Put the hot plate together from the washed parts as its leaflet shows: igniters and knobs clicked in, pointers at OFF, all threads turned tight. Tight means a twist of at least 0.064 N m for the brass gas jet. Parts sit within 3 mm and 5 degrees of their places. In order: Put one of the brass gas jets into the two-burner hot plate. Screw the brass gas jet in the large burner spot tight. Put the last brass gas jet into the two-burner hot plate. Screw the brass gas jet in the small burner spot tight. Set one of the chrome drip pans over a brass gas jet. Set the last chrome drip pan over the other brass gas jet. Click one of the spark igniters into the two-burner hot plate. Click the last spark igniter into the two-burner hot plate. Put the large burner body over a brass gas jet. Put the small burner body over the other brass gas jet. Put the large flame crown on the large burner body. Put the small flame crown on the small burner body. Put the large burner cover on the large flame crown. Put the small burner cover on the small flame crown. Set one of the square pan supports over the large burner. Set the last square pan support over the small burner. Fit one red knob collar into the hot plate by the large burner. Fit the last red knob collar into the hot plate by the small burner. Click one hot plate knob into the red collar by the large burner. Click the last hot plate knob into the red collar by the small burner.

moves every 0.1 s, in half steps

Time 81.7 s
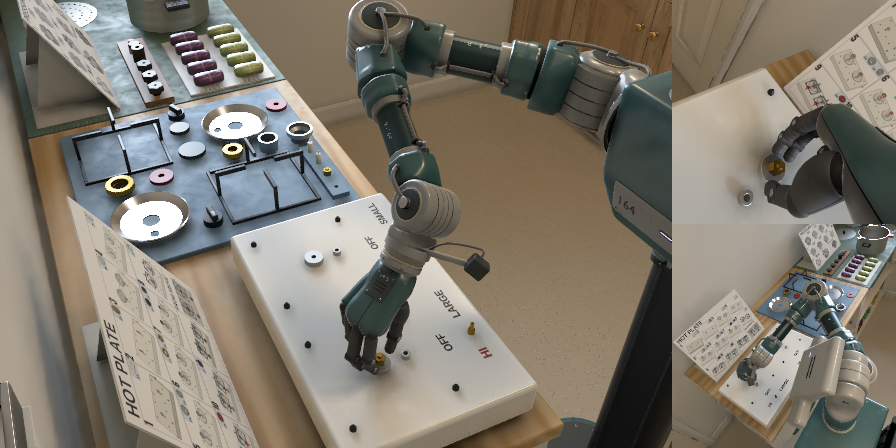C540 R512702414500600500432500426027t515526624i524567625m507568626r490540566l479540559e515628510

hold
hold
R502502499500506500500
R503504501500510500500t500503500i500498500m500497500
Rt500505500i500496500m500494500
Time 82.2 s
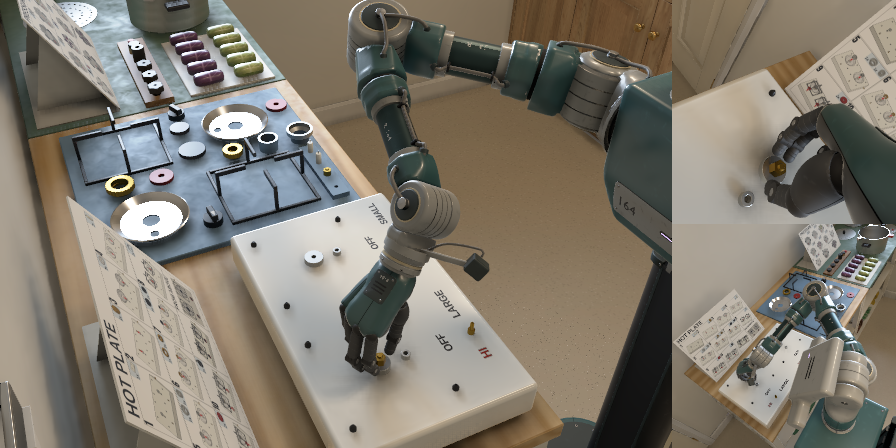C540 R512702414500600500430500428024t515527624i524566625m507567626r490540566l479540559e515629511

Rt500505500i500496500
Rt500505500i500495500m500494500
Rt500504500i500495500m500499499
Rt500504500i500495500
Rt499500500i500495500
